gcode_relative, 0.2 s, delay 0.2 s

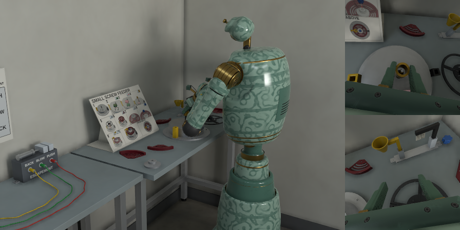R 466 -265 117, 71 -11 -70, -14 -99 0, 70. L 413 12 133, 68 -18 -71, -26 -97 0, 29. Base. Camera -705 1923 784, 51 -81 -29, -84 -54 0

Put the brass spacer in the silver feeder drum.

T2 G91 G1 X0.4 Y0.1 Z-4.6 A0.0 B0.0 C0.0 S0.3
